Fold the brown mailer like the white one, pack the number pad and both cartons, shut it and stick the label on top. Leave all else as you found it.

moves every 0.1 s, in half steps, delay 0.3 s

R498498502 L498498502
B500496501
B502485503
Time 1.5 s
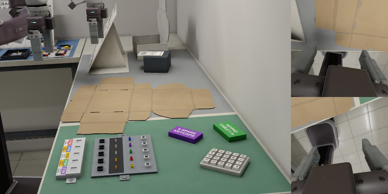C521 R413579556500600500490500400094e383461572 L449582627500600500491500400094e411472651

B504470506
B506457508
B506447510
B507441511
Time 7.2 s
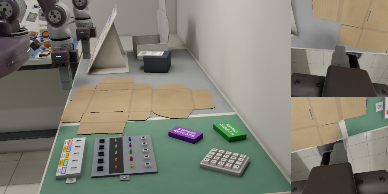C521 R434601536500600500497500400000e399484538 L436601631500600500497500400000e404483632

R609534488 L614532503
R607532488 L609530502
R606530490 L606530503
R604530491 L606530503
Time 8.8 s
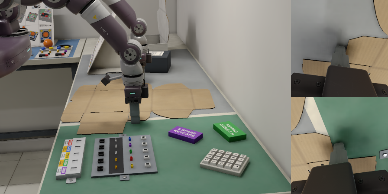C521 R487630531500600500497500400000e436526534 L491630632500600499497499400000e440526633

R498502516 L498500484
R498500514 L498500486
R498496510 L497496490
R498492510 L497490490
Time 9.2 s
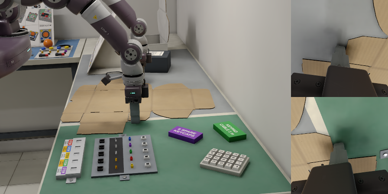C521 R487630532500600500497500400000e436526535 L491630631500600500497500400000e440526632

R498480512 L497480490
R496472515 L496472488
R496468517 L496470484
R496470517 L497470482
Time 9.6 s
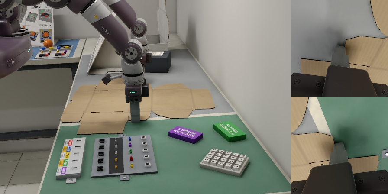C521 R487630532500600499496499400000e436526536 L491630631500600501497501400000e440525632

R499474518 L497472480
R499478520 L497476480
R498488516 L498488484
hold
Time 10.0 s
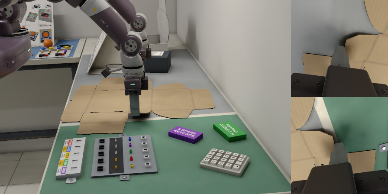C521 R487624534500600499496499400000e435521537 L491624629500600501497501400000e439521631

hold
R496508488 L498508512
R496516472 L498516529
R498530472 L500528528
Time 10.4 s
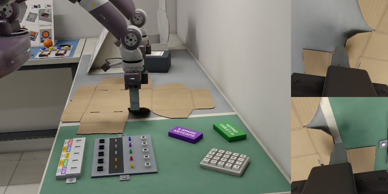C521 R487620535500600499496499400000e434519537 L491620628500600501497501400000e438519630

R496538484 L498536514
R495536497 L496536503
R497526507 L497526494
R498512514 L498512488
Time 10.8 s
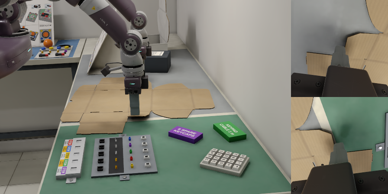C521 R487624531499600500497500400000e435521535 L491624632500600500497499400000e439521633

R498500516 L498502484
R498488512 L496488488
R498478510 L497478490
R498470512 L498470486
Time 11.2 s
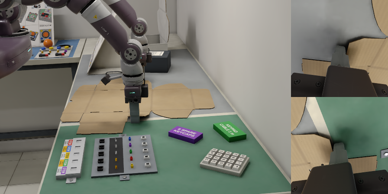C521 R487630532499600500497500400000e436525535 L491630631500600499497499400000e440525632

R498468516 L497468482
R499466522 L497466478
R500466528 L496464472
R499468536 L497468464
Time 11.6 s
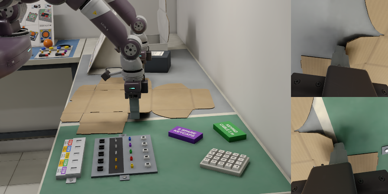C521 R487626534500600500496500400000e435523536 L491626629500600500497500400000e439522631

R500474542 L496474458
R499484549 L497484452
R502488552 L498488448
R499490551 L497490450
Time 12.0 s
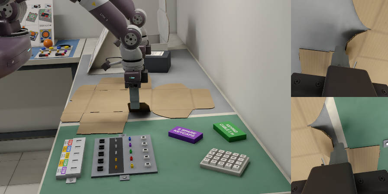C521 R487619539500600500496500400000e434518539 L491619624500600500497500400000e437518628

R499492547 L495492454
R500504542 L496502458
R500514540 L496514460
R499524535 L497524464
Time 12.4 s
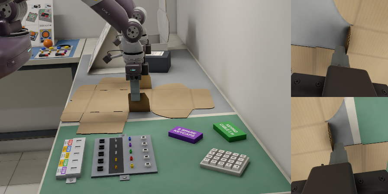C521 R487617549500600500497500400000e433517545 L490617614500600500497500400000e436516622

R498530529 L496530470
R497534523 L497534478
R498534516 L498534484
R499532510 L497532490
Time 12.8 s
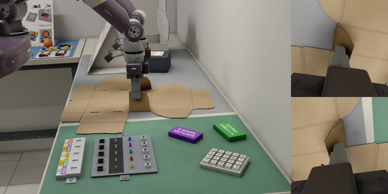C521 R488619557500600500497500400000e434520550 L490619606500600500497500400000e437519618

R497530507 L497528494
R496518503 L498518498
R498502498 L498502502
R496478488 L498476512
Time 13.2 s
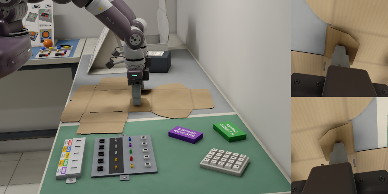C521 R488626561500600500497500400000e435525552 L490626602500600499497499400000e438525615

R496450472 L500448526
R497436454 L501436546
R491444441 L495444559
R464456433 L468456569
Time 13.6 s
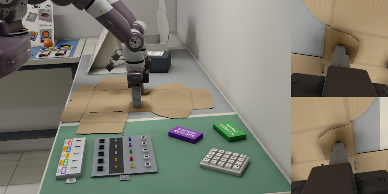C521 R488627561500600500497500400000e435525552 L490627603500600499497499400000e438525616

R433466433 L438466572
R407476443 L412476564
R395486457 L398486549
R388496470 L390498538
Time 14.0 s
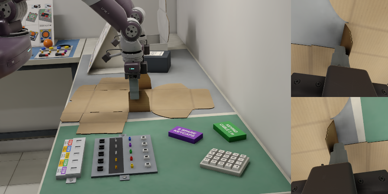C521 R485616549500600500497500400000e431515545 L488616614500600499497499400000e435514623

R388504478 L389504531
R388508480 L389508529
R387510476 L389510531
R387512474 L390512535
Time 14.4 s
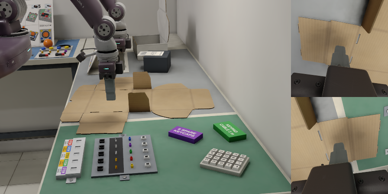C521 R465613540501600500497500400000e421502539 L468613625501600499497499400000e426501629

R395512475 L398512533
R433506484 L434506520
L475502508
hold
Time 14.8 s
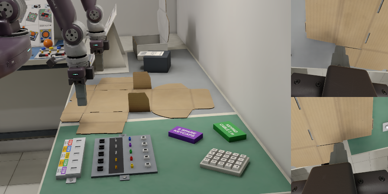C521 R442615535500600500497500400000e412495536 L446615631501600499497499400000e417494632

hold
hold
R496498501
L496498499
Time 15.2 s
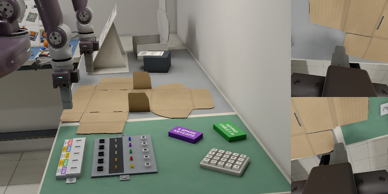C521 R434616533500600500497500400000e409494535 L438616634500600499497499400000e415493634

R496500499
hold
hold
L498498500
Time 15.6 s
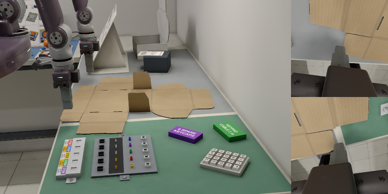C521 R433616533500600500497500400000e409494535 L438616634500600499497499400000e415493634

hold
R498514502 L498514500
R498540502 L496542501
R498556502 L496558503e543546502
R498552502 L496552503e539544502
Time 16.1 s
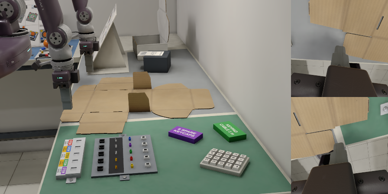C521 R433616533500600500497500400000e409494535 L438616634500600499497499400000e415493634

R496540501 L498538500
R496528501 L496526501
R496516499 L496516501
hold
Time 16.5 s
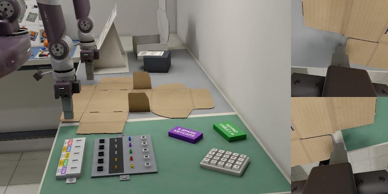C521 R433626533499600500497500400000e416502535 L437626634499600499497499400000e422501634

hold
hold
R499500506 L499500492
R500498512 L498498486
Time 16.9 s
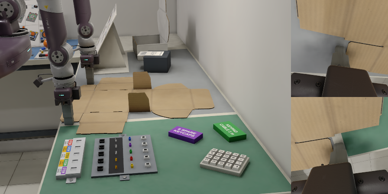C521 R433630533500600500497500400000e418505535 L437630634500600499497499400000e424505635

R500498514 L498498486
R499498510 L499498490
R499494508 L499494492
R499488508500500500500 L499488492
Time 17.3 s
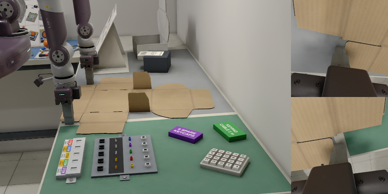C521 R433630535500600500497500400000e418505536 L437630633500600499497499400000e424505634

R498480510 L501478490
R498474512 L501472490
R498472514 L500470486
R498472516 L500470486
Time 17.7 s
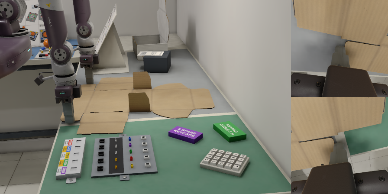C521 R433629535500600499497499400000e417504536 L437629633500600500497500400000e425504633

R499472518 L500470484
R499476518 L499474482
R498486514 L500484486
hold
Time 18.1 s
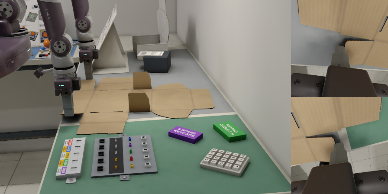C521 R433623536500600498496498400000e414500538 L437623631500600500497500400000e421499632

hold
hold
R500508484 L500508514
R499516466 L500514528
